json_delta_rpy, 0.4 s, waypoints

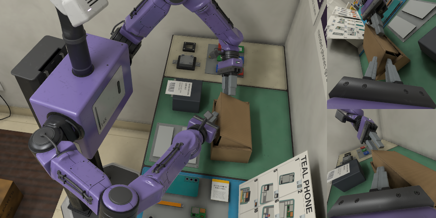R 456 153 119, 20 93 -31, 98 -21 0, 0. L 475 274 131, 25 -78 -57, -61 33 -72, 26. Base. Camera 574 -633 1107, -24 59 -77, 93 37 0

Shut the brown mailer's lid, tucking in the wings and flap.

{"right": {"position": {"x": -9.6, "y": -6.0, "z": 36.6}, "rotation": {"roll": -5.2, "pitch": 1.1, "yaw": 2.3}}, "left": {"position": {"x": -0.8, "y": -1.0, "z": -1.5}, "rotation": {"roll": 0.0, "pitch": 0.0, "yaw": 0.5}}, "base": {"forward": 0.1, "left": 0.0, "turn_left": 0.0}}
